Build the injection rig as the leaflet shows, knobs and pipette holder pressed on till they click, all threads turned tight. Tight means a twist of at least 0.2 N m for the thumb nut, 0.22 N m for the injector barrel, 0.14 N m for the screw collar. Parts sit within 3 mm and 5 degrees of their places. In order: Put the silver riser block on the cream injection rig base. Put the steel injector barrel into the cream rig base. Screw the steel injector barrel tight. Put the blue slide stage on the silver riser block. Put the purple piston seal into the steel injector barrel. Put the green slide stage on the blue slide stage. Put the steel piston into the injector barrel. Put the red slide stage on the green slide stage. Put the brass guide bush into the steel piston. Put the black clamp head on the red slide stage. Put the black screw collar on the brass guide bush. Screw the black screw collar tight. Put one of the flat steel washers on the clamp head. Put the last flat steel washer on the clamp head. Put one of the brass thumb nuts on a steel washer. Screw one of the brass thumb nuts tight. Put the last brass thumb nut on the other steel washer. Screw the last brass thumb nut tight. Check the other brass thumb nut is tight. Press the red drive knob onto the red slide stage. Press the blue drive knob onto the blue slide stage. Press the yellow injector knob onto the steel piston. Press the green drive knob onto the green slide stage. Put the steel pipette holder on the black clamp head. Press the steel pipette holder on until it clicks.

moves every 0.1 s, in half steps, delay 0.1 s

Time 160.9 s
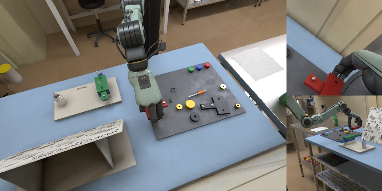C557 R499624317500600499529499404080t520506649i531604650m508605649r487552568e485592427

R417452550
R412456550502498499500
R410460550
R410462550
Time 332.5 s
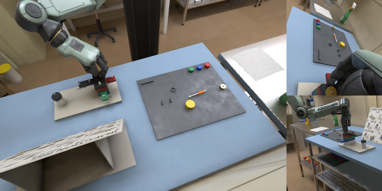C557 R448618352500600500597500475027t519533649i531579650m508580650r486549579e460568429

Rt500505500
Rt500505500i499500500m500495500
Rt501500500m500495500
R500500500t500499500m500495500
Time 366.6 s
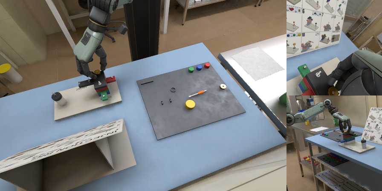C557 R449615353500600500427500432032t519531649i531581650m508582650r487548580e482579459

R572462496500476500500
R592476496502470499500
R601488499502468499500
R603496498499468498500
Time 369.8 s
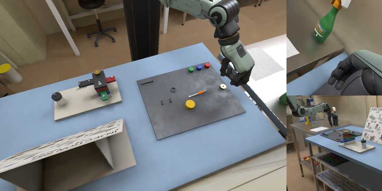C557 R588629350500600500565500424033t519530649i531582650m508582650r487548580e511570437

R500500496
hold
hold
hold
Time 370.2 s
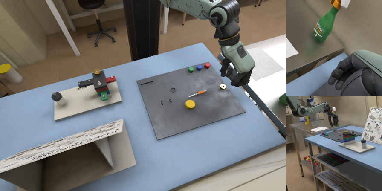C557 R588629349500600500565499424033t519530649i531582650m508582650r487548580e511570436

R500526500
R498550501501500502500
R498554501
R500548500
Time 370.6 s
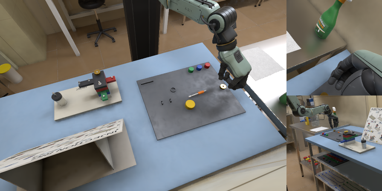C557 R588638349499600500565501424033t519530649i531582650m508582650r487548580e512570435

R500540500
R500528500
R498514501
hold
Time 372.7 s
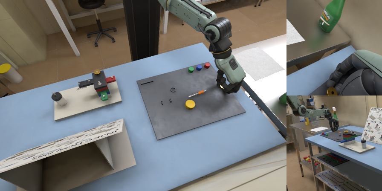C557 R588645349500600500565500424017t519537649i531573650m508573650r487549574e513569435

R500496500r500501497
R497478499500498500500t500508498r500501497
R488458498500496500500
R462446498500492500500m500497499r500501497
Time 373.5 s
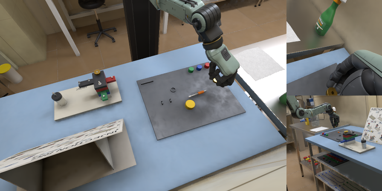C557 R570629348501600499574499432016t519537649i531572650m508573650r486551568e502574440

R399466492501486502500
R399468492503486501500
R399470492503486501500
R397474491501484502500
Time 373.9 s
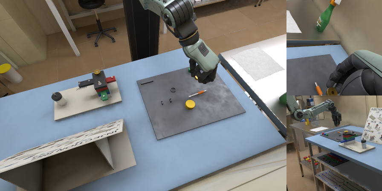C557 R548621346500600499580499441016t519538648i532572651m508573649r486551568e494575442

R397474491501484502500
R397476491503486501500
R397476491503486501500
R397478491503486501500
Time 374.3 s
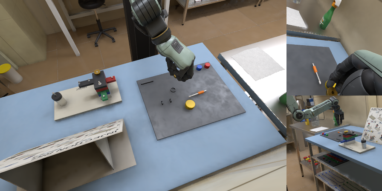C557 R525616345501600499587499451016t519538648i532572651m508573649r486551568e487575440

R397478491501486502500
R395480492501486502500
R395480492503486501500
R395482492503484501500
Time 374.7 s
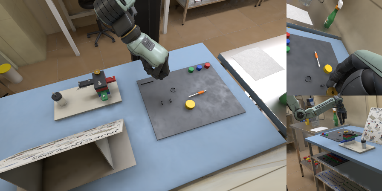C557 R502611343501600499592499460016t519538648i532572651m508573649r486551568e480573434

R395484492501484502500
R395488492501486502500
R395488492503486501500
R395490492503486501500
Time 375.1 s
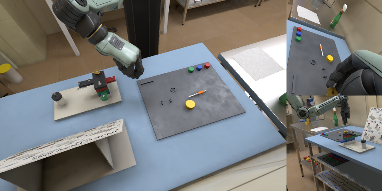C557 R479608341501600500596499471016t519538648i532572651m508573649r486551568e471569426

R397494491501486502500
R406500492501488502500
R419506493501488502500
R439516495501490502500t502510498
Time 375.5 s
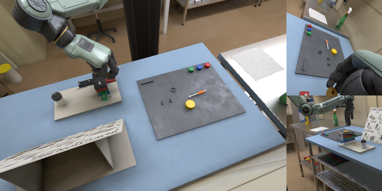C557 R458608340501600500598499481016t519538648i532572651m508573649r486551568e461562418

R460522497501494502500
R480514500
hold
hold
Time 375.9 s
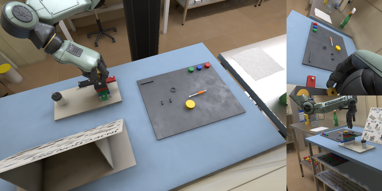C557 R452611339501600500599500484016t520537649i532572651m508573649r486551568e458560416

R503500501
hold
hold
R498510501
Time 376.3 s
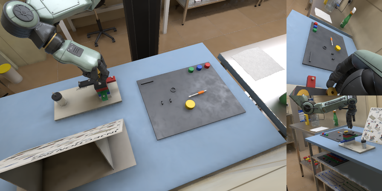C557 R452611339500600500599500484016t520537649i532572651m508573649r486551568e458560416

R498518501
R498518501
R500512500
R500510500
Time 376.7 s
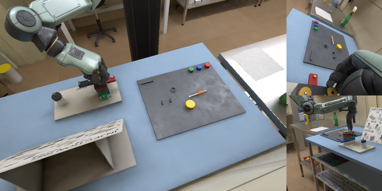C557 R452615339500600500599500484016t520537649i532572651m508573649r486551568e458560416

R500510500
R500506500
hold
hold
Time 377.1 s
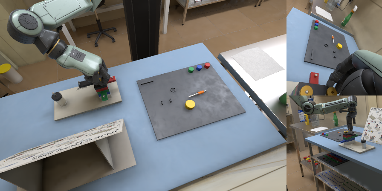C557 R452616339500600500599500484016t520537649i532572651m508573649r486551568e458560416

hold
hold
R498498501
hold
hold
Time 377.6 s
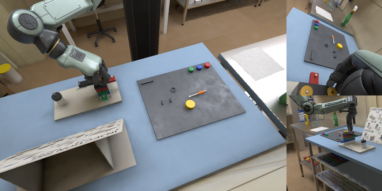C557 R452616340500600500599500484016t520538649i532573651m508573649r486551568e458560417

R500506500t500512496i498492497
R501510502500506500500t501517495i498490497m499494498
R501508502500536500500t501517494i498489496
R500502500500570500500m500493498
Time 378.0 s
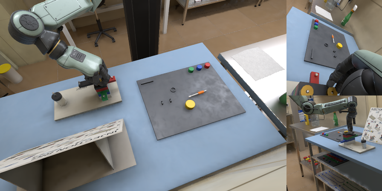C557 R452617340500600500598500478015t519538649i532572650m508573649r486551568e459563420

R501500502498584501500
R501500502498584501500
R501500502500582500500
R501500502500578500500
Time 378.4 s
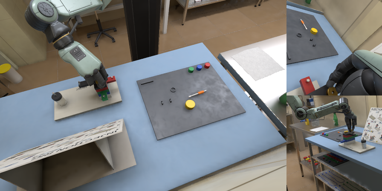C557 R452617340500600500567500425015t518538648i532571650m508573650r486551568e467573437

R501500502498574501500
R501500502498570501500
R500500500501564502500
R502500499501562502500
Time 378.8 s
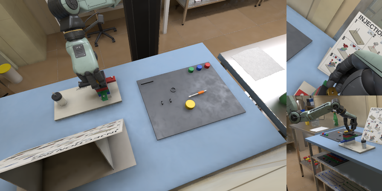C557 R452617340501600500517500401015t518538648i532572650m508573650r486551568e475577447

R502500499500562500500
R500500500500560500500
R502500499501558502500
R502500499501558502500
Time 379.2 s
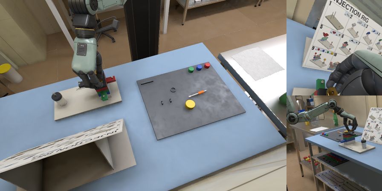C557 R453617340501600500471500404015t519538648i532571650m508573650r486551568e479578451

R502500499501560502500t504517495i497491497m499492496
R502500499501562502500
R500500500500562500500
R500500500500564500500
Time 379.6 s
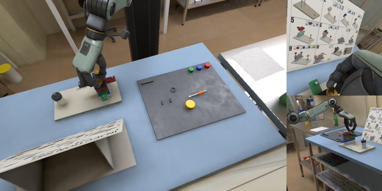C557 R453617339500600500430500428015t520538648i531572650m507572649r486551568e482577447

R502500499503568501500
R502500499503570501500t501517495m500494498
R501500497502574499500
R501500497502580499500
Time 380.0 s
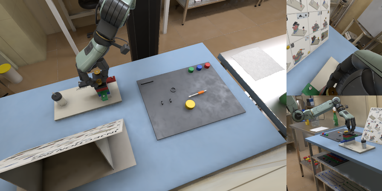C557 R453617339500600499404500473015t520538648i531572650m507572649r486551568e484574435

R499500498502582499500
R499500498502582499500
R499500498504578498500
R499500498504548498500
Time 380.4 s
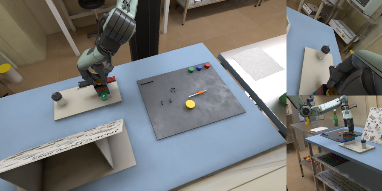C557 R453617339499600499406500535015t519538648i531572650m507572649r486551568e484565417

R500500500502516499500
hold
R500500500501500497500
hold
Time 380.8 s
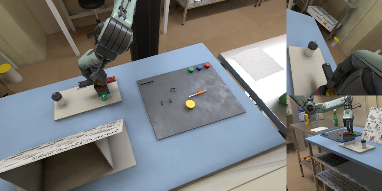C557 R453617339499600500413499549015t519538648i531572650m507572649r486551568e483563414

Rt502514496i499492497m500494497
R500500500500498500500t501505499i500497499m500498499
R500500500500496500500t500499500i500501500m500501500
hold
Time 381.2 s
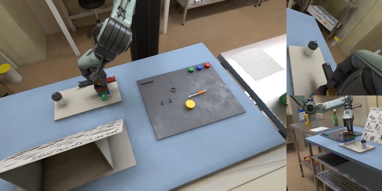C557 R452617339500600500412500548016t519537648i531572650m507573649r486551568e483563414

R500502500500496500500t500499500i499501500m500501500
R500502500500494500500m500501500
R500500500500490500500t500498500i500503500m500503500
R501500502500464500500t500495500i500507500m500506500r500499503
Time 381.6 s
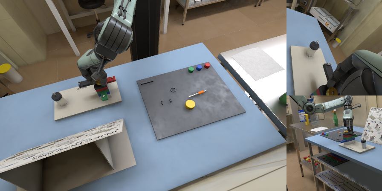C557 R452617339500600500410500544019t519536649i531574650m507574650r486551568e484564416

R501500502499434498500i500507500m501506500r500499506
R501500502500422500500t500498500i500504500r500499506
R500500504498420501500m501501500r500499507
R499500503498420501500i500499500r500499506
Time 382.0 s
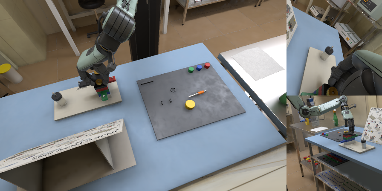C557 R453617339500600501400500496030t519531649i531581650m508581650r487550574e484572432

R499500503498424501500r500499505
R500500500497428499500
R498500501497430499500r500499501
R499500503498432501500
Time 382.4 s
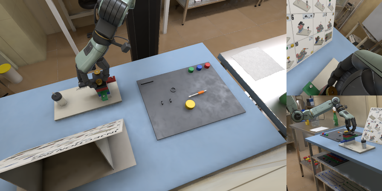C557 R453617339500600501419500442029t519532649i531580650m508580650r487549579e482577446

R499500503498438501500
R498500501499440498500
R497502499499440498500
R497500499497440499500
